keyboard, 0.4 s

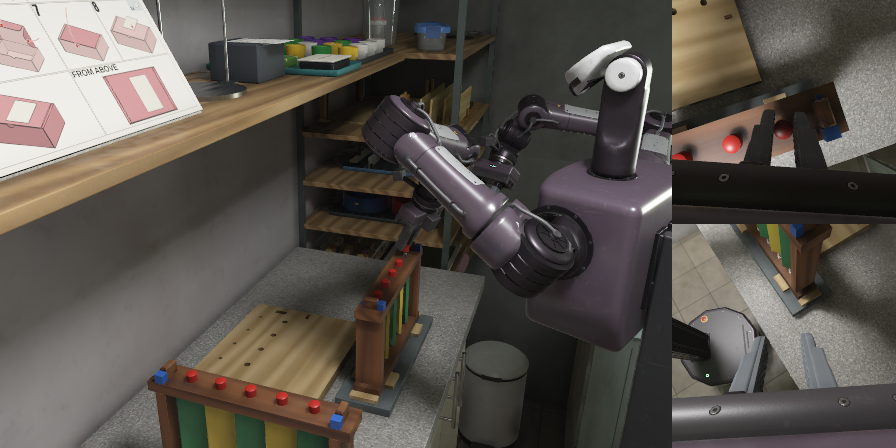R 358 533 1458, -47 79 -40, -65 0 76, 30. L 160 575 1326, -30 91 29, 69 0 72, 17. Base. Camera 828, 0 37 93, 100 0 0

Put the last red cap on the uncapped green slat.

L> f6 x17
